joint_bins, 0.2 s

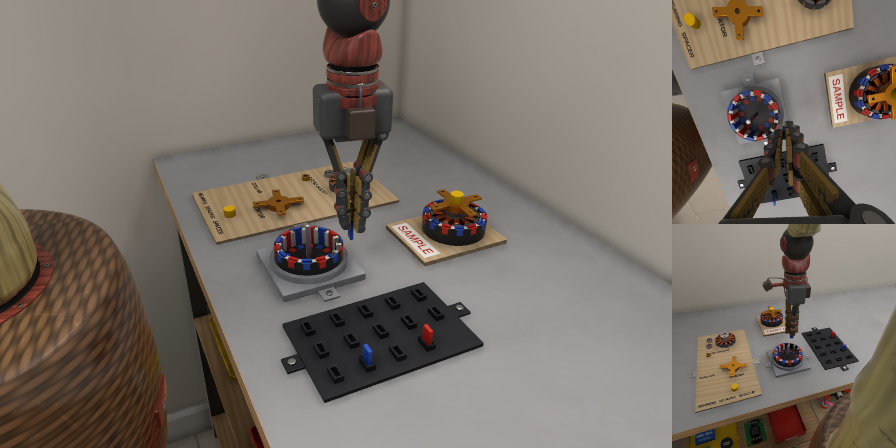R joints -22 6 36 106 -1 32 108, 457 174 90, -1 -1 -100, 100 8 -1, 4. Torso joints 261. Camera 335 -479 471, 13 85 -51, 99 -16 -1

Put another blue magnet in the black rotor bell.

121 128 130 130 127 124 139 0 128
